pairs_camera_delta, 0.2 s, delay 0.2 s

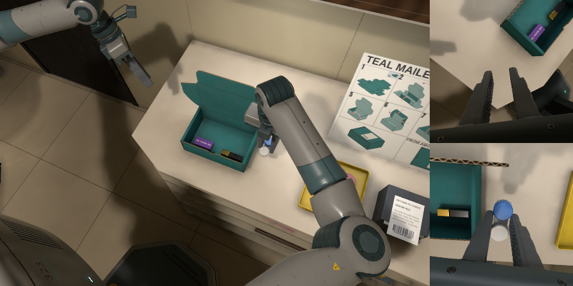R 155 9 895, 9 44 89, 87 40 -29, 26. L -209 -194 920, 39 53 75, 37 65 -66, 26. Base. Camera 934, -9 -44 -89

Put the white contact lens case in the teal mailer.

R: position x=-80 y=-42 z=+45 rotation rx=-0.3 ry=-2.1 rz=-3.9 grip=-2 | L: position x=+0 y=+0 z=+0 | base forward=+0 left=+0 turn_left=+0.0
